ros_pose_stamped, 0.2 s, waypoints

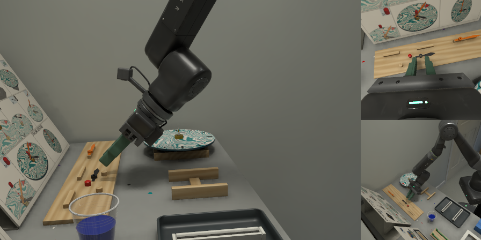R 645 7 53, 62 35 -71, 49 -87 0, 21. Camera 183 490 275, 51 -83 -23, -86 -51 -3
pose: {position: {x: 0.6454, y: 0.0067, z: 0.0528}, orientation: {x: -0.893, y: -0.233, z: -0.371, w: 0.098}}
gripper: {position: 0.0209}

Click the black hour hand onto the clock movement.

pose: {position: {x: 0.6599, y: 0.0161, z: 0.0460}, orientation: {x: -0.893, y: -0.233, z: -0.371, w: 0.098}}
